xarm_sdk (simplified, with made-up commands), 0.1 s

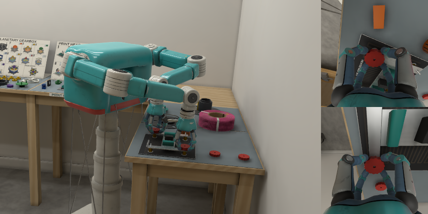R 536 -116 904, 0 0 -100, 26 97 1, 42, tips 0 -28 123, 27 0 122, 0 28 123, -28 0 123. L 330 -40 903, 0 0 -100, -15 99 0, 42, tips 0 28 123, 28 0 123, 0 -28 123, -28 0 123. Base. Camera 1240 -1338 1471, -54 79 -28, 81 58 6
right.set_servo_cartesian([536.0, -116.0, 903.8, 179.7, 0.2, 165.0])
right.set_gripper_position(284)
right.move_thumb(0.0, -27.5, 122.6)
right.move_index(27.5, 0.0, 122.4)
right.move_middle(0.0, 27.9, 122.9)
right.move_ring(-28.1, 0.0, 123.0)
left.set_servo_cartesian([329.7, -40.2, 903.4, 179.9, 0.0, -171.4])
left.set_gripper_position(283)
left.move_thumb(0.0, 27.7, 122.8)
left.move_index(27.9, 0.0, 122.6)
left.move_middle(0.0, -27.8, 123.1)
left.move_ring(-27.7, 0.0, 122.8)
base.move(0.0, 0.0, 0.0)

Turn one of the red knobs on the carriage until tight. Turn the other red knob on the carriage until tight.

right.set_servo_cartesian([535.8, -116.0, 903.8, 179.8, 0.3, 162.7])
right.set_gripper_position(320)
right.move_thumb(0.0, -31.0, 122.6)
right.move_index(30.9, 0.0, 122.4)
right.move_middle(0.0, 30.9, 122.9)
right.move_ring(-31.0, 0.0, 123.0)
left.set_servo_cartesian([329.2, -40.2, 904.0, 179.9, 0.0, -174.0])
left.set_gripper_position(321)
left.move_thumb(0.0, 31.2, 122.7)
left.move_index(31.3, 0.0, 122.6)
left.move_middle(0.0, -31.2, 123.0)
left.move_ring(-31.1, 0.0, 122.8)
base.move(-0.2, 0.0, 0.0)
